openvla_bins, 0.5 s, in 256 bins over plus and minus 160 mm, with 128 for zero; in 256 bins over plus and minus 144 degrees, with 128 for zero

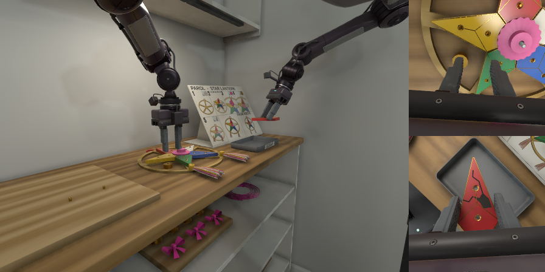R 261 -82 885, -48 87 10, -15 -19 97, 48. L -104 34 682, 1 98 20, 73 -14 67, 38. Base. Camera 1085, -1 -98 -19

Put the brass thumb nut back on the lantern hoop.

128 128 129 128 128 128 88 121 141 108 128 124 127 87 128 128 128
